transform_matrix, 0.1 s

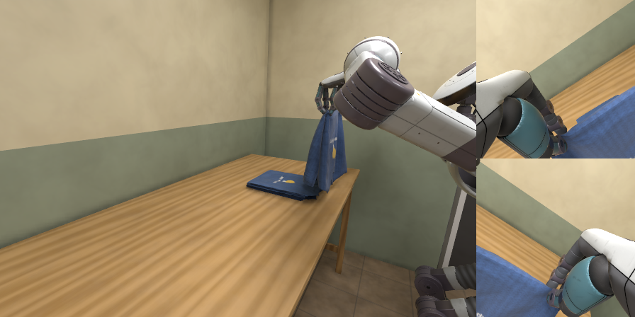R 613 -119 416, 22 1 -98, 98 3 22, 0, tips 21 48 153, 30 66 155, 6 63 153. L 613 95 414, 21 1 -98, -98 -2 -21, 0, tips 22 -38 154, 31 -58 153, 5 -59 154. Base. Camera 349 1118 454, 55 -80 -24, -82 -57 0
right matrix: -0.029 0.976 0.217 0.613 1.000 0.028 0.006 -0.119 -0.001 0.217 -0.976 0.416; gripper: 0.000; thumb: 0.021 0.048 0.153; index: 0.030 0.066 0.155; middle: 0.006 0.063 0.153
left matrix: 0.018 -0.977 0.213 0.613 -1.000 -0.017 0.007 0.095 -0.003 -0.213 -0.977 0.414; gripper: 0.000; thumb: 0.022 -0.038 0.154; index: 0.031 -0.058 0.153; middle: 0.005 -0.059 0.154
base: 0.000 0.000 0.000

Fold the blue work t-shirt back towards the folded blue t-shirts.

right matrix: -0.028 0.973 0.227 0.600 1.000 0.028 0.005 -0.118 -0.001 0.227 -0.974 0.422; thumb: 0.024 0.070 0.145; index: 0.029 0.049 0.147; middle: 0.007 0.058 0.150
left matrix: 0.019 -0.974 0.225 0.601 -1.000 -0.018 0.008 0.096 -0.004 -0.225 -0.974 0.420; thumb: 0.024 -0.067 0.144; index: 0.028 -0.045 0.147; middle: 0.006 -0.054 0.150
